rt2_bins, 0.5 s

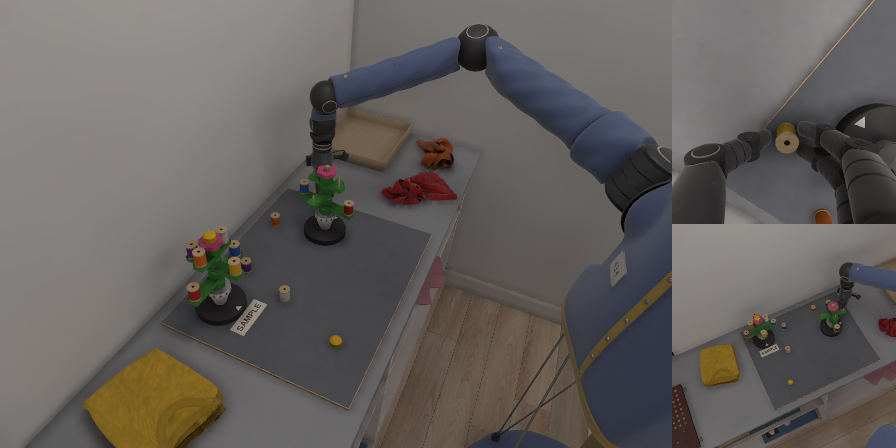R 818 -579 43, -1 1 -100, -37 93 2, 32, tips 0 -28 177, 15 26 178, -15 26 178. Base. Camera 595 651 987, 10 -75 -65, -98 -17 4

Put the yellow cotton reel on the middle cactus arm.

0 128 128 127 128 128 128 212 128 131 127 128 125 128 128 125 128 128 128 128
